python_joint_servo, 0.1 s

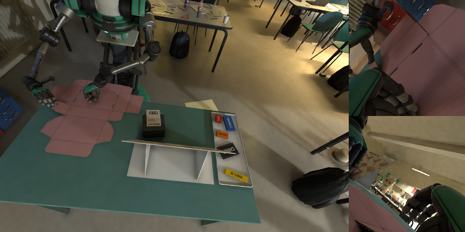R joints 51 32 -49 45 -18 52 61, 665 -173 822, 51 63 -58, 30 50 81, 47, tips 15 16 125, 21 78 125, 4 78 125, -13 78 122, -28 80 109. L joints 65 24 -66 73 83 -59 -57, 564 2 798, 17 -1 -99, 0 100 -1, 0, tips 14 -42 123, 22 -51 125, 4 -49 125, -12 -51 122, -28 -53 109. Torso joints 232. Base. Camera 1220 448 1557, -62 6 -78, -7 99 13
right.servo_j([0.889, 0.562, -0.848, 0.790, -0.320, 0.912, 1.068])
right.gripper.move(0.047)
right.move_thumb(0.015, 0.016, 0.125)
right.move_index(0.021, 0.078, 0.125)
right.move_middle(0.004, 0.078, 0.125)
right.move_ring(-0.013, 0.078, 0.122)
right.move_little(-0.028, 0.080, 0.109)
left.servo_j([1.134, 0.416, -1.146, 1.283, 1.446, -1.024, -0.989])
left.gripper.move(0.000)
left.move_thumb(0.014, -0.042, 0.123)
left.move_index(0.022, -0.051, 0.125)
left.move_middle(0.004, -0.049, 0.125)
left.move_ring(-0.012, -0.051, 0.122)
left.move_little(-0.028, -0.053, 0.109)
torso.move(0.232)
base.move(0.000, 0.000, 0.000)

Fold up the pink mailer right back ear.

right.servo_j([0.911, 0.588, -0.883, 0.857, -0.346, 0.852, 1.126])
right.gripper.move(0.046)
right.move_little(-0.027, 0.079, 0.109)
left.servo_j([1.128, 0.408, -1.155, 1.268, 1.437, -1.019, -0.992])
left.move_thumb(0.014, -0.044, 0.122)
left.move_index(0.022, -0.052, 0.126)
left.move_middle(0.004, -0.049, 0.124)
left.move_ring(-0.012, -0.050, 0.122)
